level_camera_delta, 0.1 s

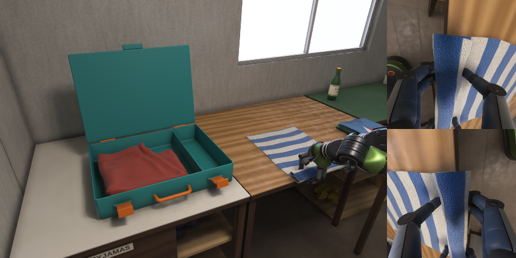R 583 611 861, -14 93 33, 37 36 -86, 34, tips 0 -27 146, 12 23 147, -12 23 147. L 427 611 796, -13 94 31, -37 -34 86, 37, tips 0 28 145, 12 -27 147, -12 -25 147. Base. Camera 620, 0 46 89, 100 1 0

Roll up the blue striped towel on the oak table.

R499497503494500497501t500501500i500502500m500502500 L499496502495500498499t500499500i500500500m500500500 B500500500
